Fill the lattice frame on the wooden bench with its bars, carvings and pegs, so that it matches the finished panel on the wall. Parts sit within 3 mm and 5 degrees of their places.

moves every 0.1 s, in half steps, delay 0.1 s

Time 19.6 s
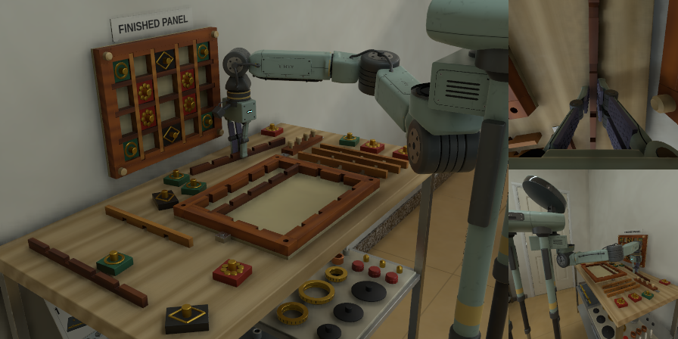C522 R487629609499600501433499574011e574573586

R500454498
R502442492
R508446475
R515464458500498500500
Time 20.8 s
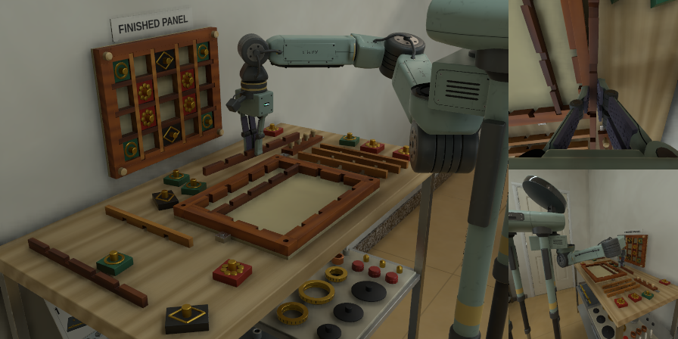C522 R498616575499600502428498569011e588562584

R533500397498492500500
R533500397496494499500
R530500400498494500500
R530502402498494500500
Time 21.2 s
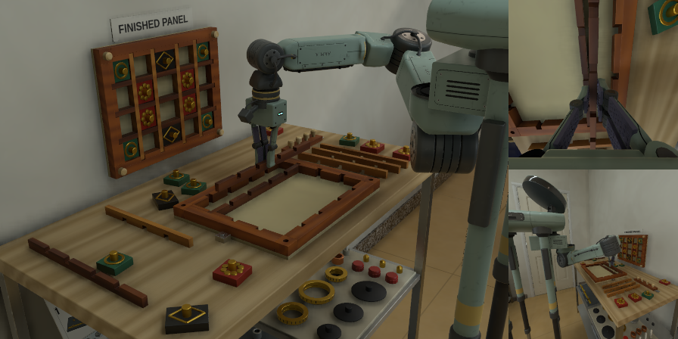C522 R505616554499600501424498565011e590560583

R527508416498494500500
R520516435498494498500
R513520458
R505518477498498500500
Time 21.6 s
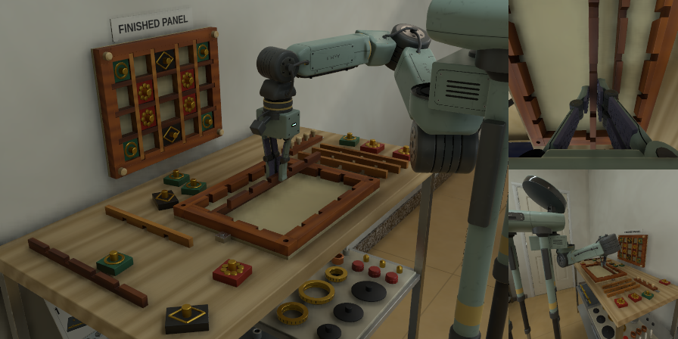C522 R510618537499600501422499562011e589558583

R502510492
R500504498
hold
hold
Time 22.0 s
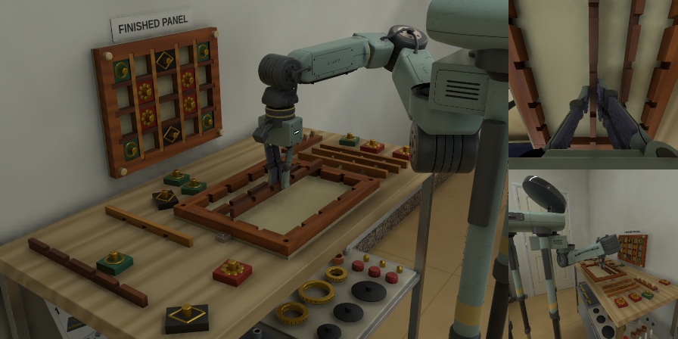C522 R511620534499600500421499562011e587558583

R500502500
R500506500
R500510500
R500512500
R500512500
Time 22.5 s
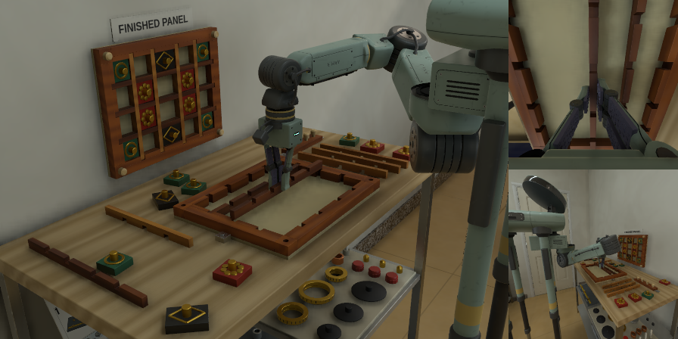C522 R511621534500600500421499562011e587559583

R500512500
R500512500
R500512500
R500510500
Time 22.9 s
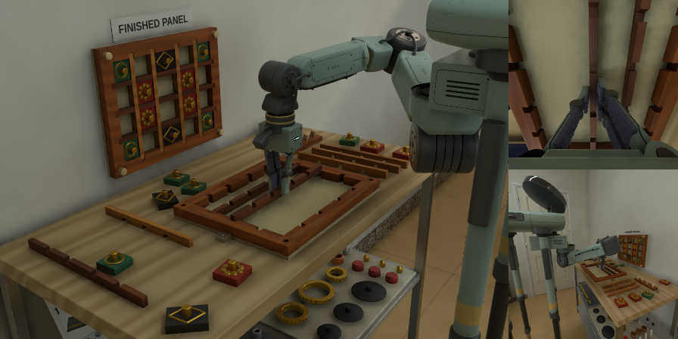C522 R511624534499600500421499562011e587560583

R500510500
R500512500
R500512500
R500508500
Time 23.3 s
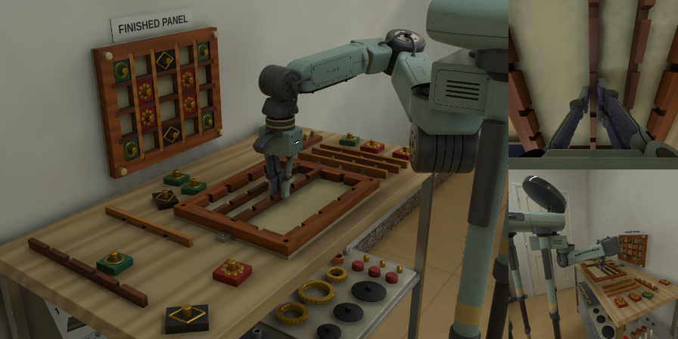C522 R511626534499600500421499562011e587561584

hold
hold
R500502500500500500510
R500502500500500500508
hold
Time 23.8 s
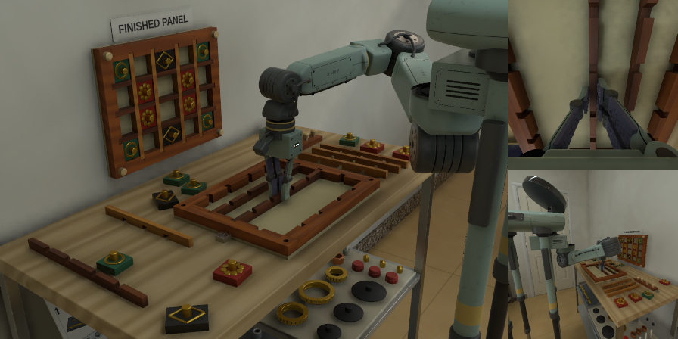C522 R511627534499600500421499562012e587561584

hold
hold
hold
R500488500
R500476500
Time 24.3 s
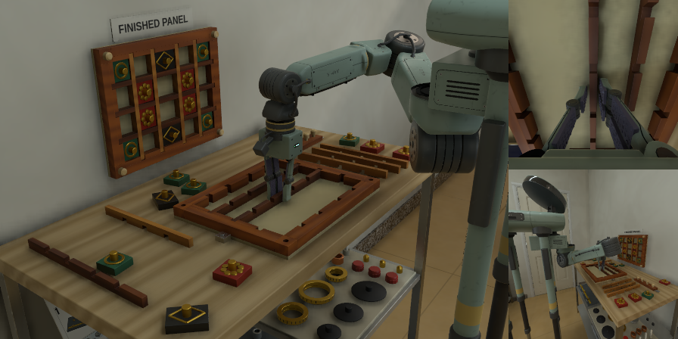C522 R511627534499600500421499562020e587561584

R497456497
R493446494500496500500
R482452482500488500500
R468468468500482500500
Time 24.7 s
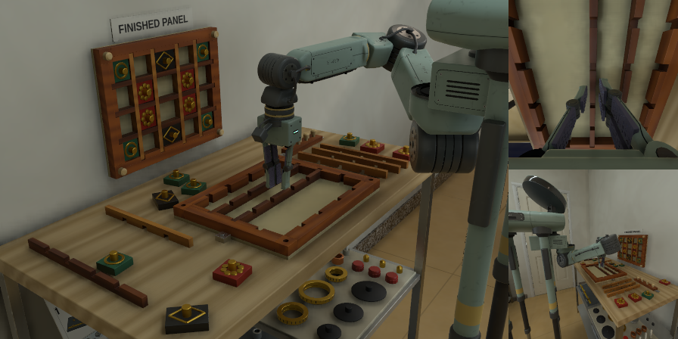C522 R510618533499600500420499560020e587558583

R453486453500474498500
R441496442500466500500
R433500434500462500500
R433500434500462500500
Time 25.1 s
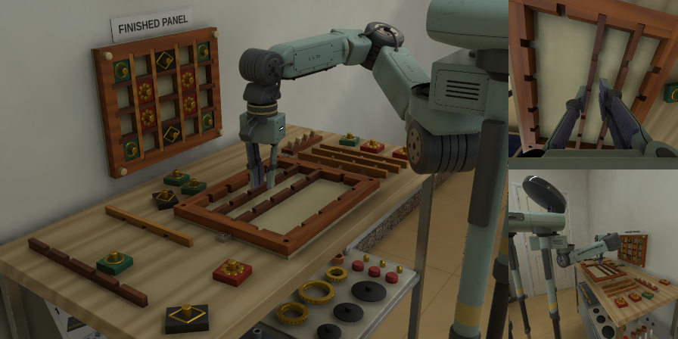C522 R500615523499600500410499543020e573556581

R431500432500462500500
R431500432500462502500
R431500432500460502500
R433500434500460502500
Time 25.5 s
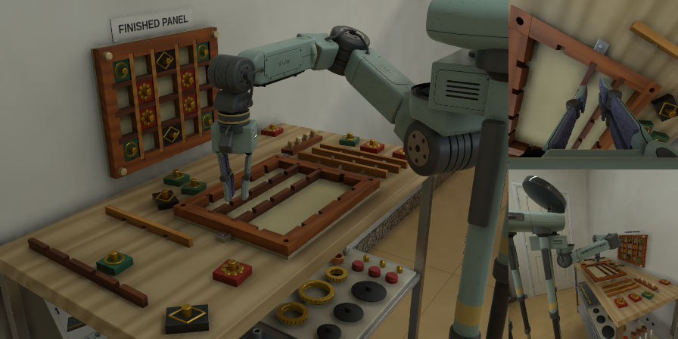C522 R486615509500600500401500517020e551556574

R431502432500460500500
R431500434500462500500
R431500434500462502500
R431500434498462502500
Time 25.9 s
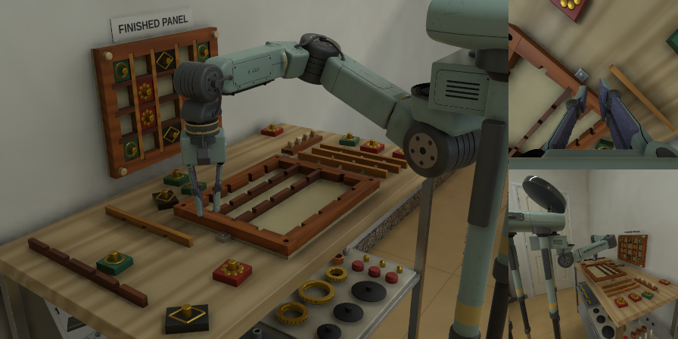C522 R472615495501600501401501488020e533558564

R433500432498462502500
R433500434500462502500
R431500434500460502500
R431500434500462502500
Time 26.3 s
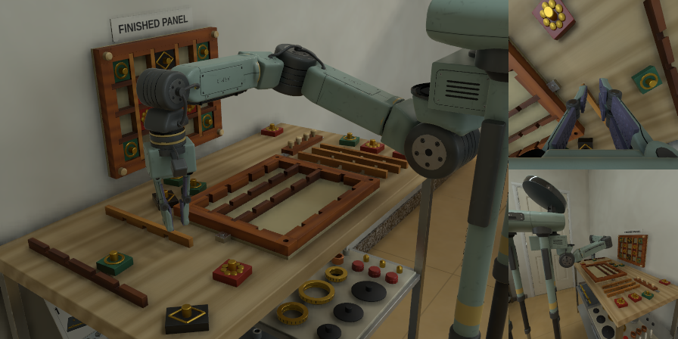C522 R458615481501600500408501462020e519561550

R429500431500460502500
R431500432500460502500
R432500436500462502500
R434502438500464502500
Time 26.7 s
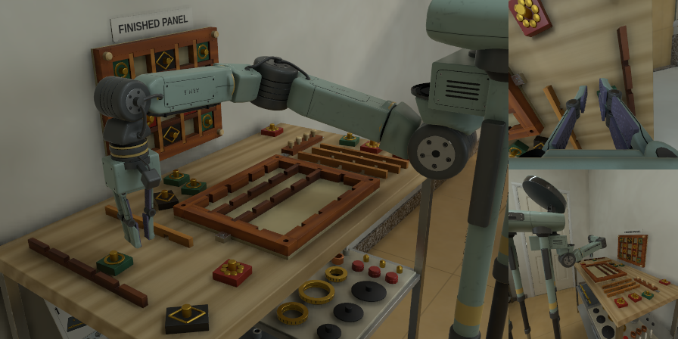C522 R444615467501600500422501437020e507564533

R443510444500468502500
R456520458499476504500
R471522475499484504500
R484518488500492502500
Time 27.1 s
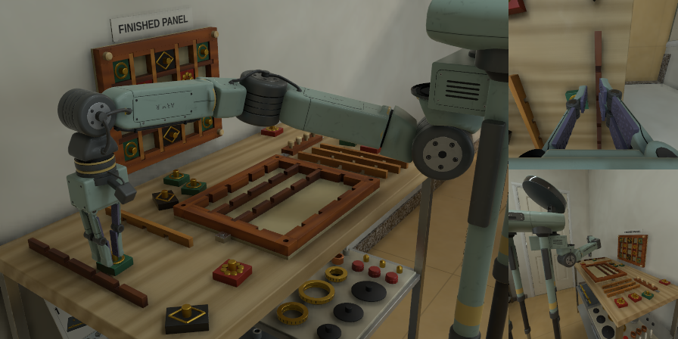C522 R433618456501600500437500422020e501568516

R493512496
hold
hold
hold
R500510500502500502500
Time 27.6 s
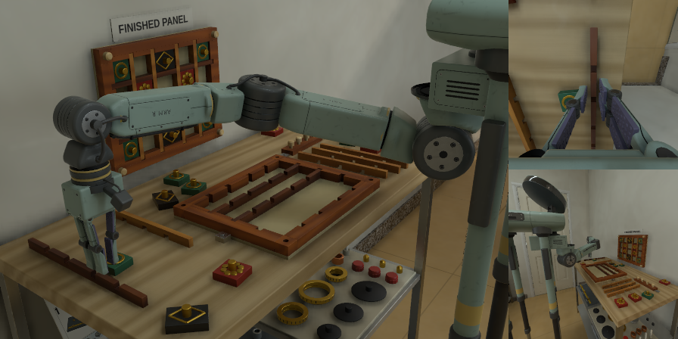C522 R432620455500600500439500421020e500569513

R498522500
R500536500
R500540502
R500534502
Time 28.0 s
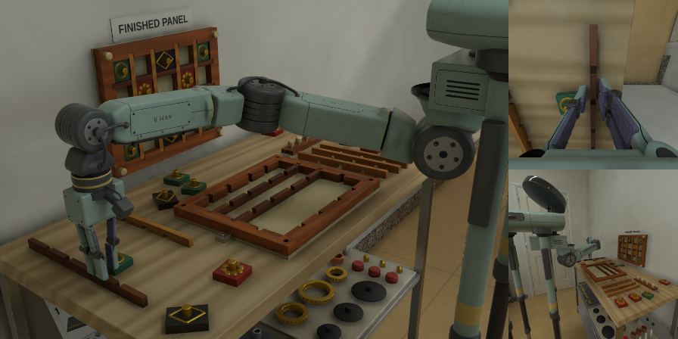C522 R432624455499600500439500421020e500571514

R500524500
R500512500
hold
hold
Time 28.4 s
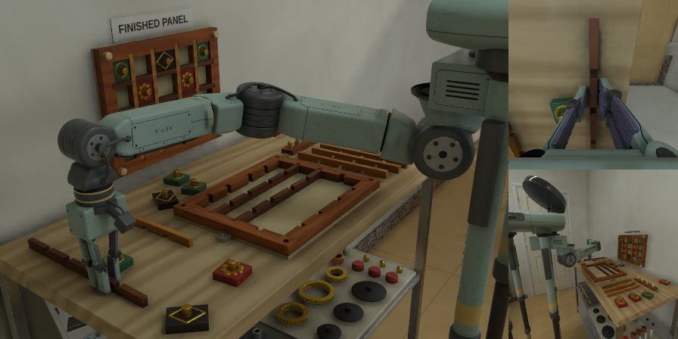C522 R432629455499600500439500421020e500574515

R500500500500498500480
hold
R500500500500500500500
hold
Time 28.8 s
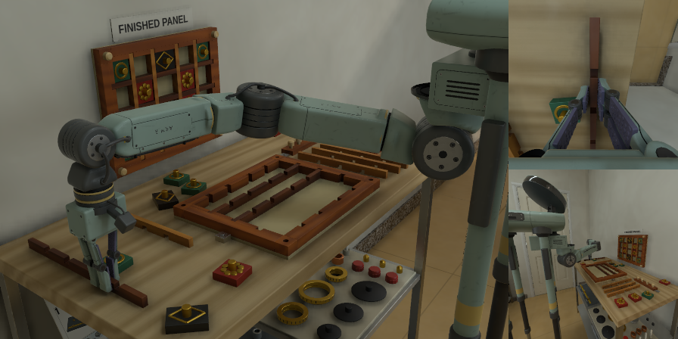C522 R432629455499600500439500421012e500574515

hold
hold
hold
hold
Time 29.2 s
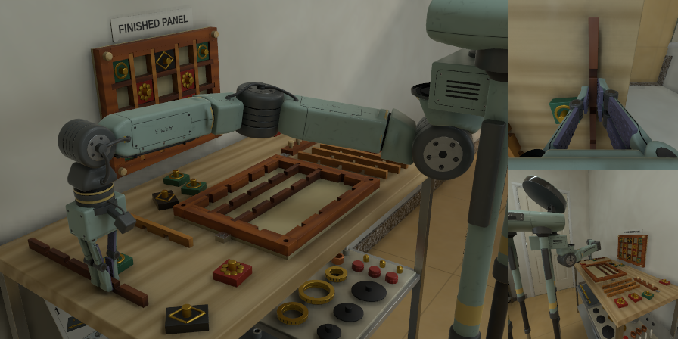C522 R432629455499600500439500421012e500574515

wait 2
R500488500
R500474500
R502454500
R505442503500504500500
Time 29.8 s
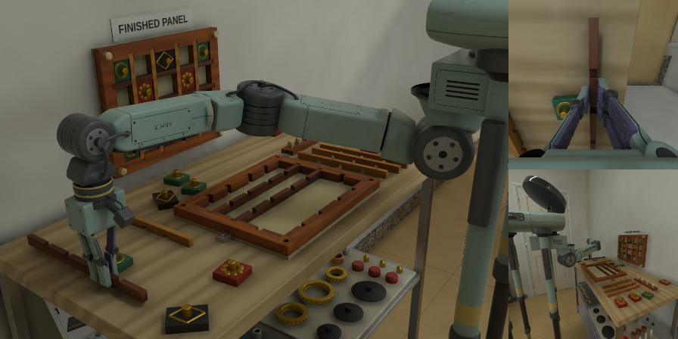C522 R432626455499600500439500421011e500572514

R516446510500510500500
R530460521502516500500
R546482531500524500500
R559494540500532500500
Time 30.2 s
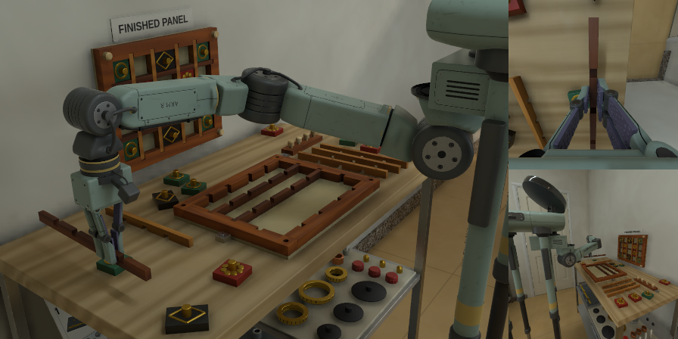C522 R436616458499600501432500426011e502567517

R566500545500536498500
R572500546500540498500
R572500546500540498500
R572500546498540498500
